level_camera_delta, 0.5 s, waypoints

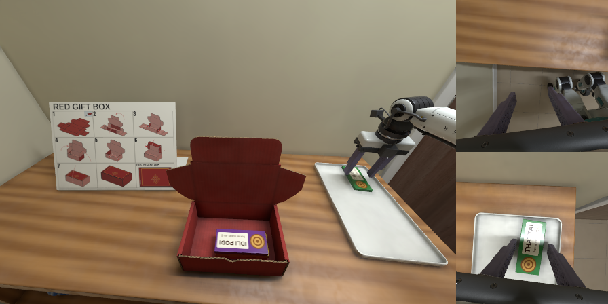R 480 413 465, 4 98 17, 98 0 -19, 68. L -407 278 85, 0 100 0, 99 0 14, 70. Base. Camera 450, 0 57 82, 100 0 0

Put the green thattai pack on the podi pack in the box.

R500518500500500500500 L500500500 B500500500
